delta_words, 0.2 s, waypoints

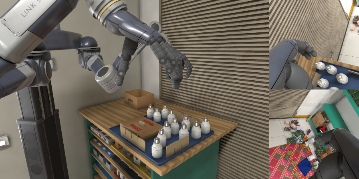R 21 76 360, 0 100 0, 98 0 -21, 96, tips 15 -12 123, 21 106 124, 4 106 125, -13 107 122, -28 104 102. L 196 151 820, 0 100 0, -99 0 13, 74, tips 15 -2 125, 24 -89 126, 6 -92 125, -10 -40 66, -21 -39 60. Base. Camera 510, -1 25 97, 100 4 0

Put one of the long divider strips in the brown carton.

R right 0 tipaway 0 L left 14 down 14 near 3 ccw 3 close 21t500488500i500511500m500512500r500500500l500500500 B500500500
